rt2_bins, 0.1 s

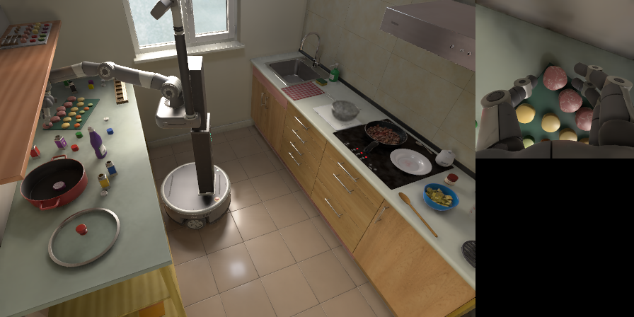R 911 41 65, 30 21 -93, 57 -82 0, 67, tips 0 -46 176, 30 44 178, 0 44 178, -30 125 157. Base. Camera -294 1589 1122, -3 -73 -68, -100 4 0

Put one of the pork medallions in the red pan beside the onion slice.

0 128 128 127 128 129 128 143 128 128 128 128 128 128 128 128 128 128 128 128 128 128 128
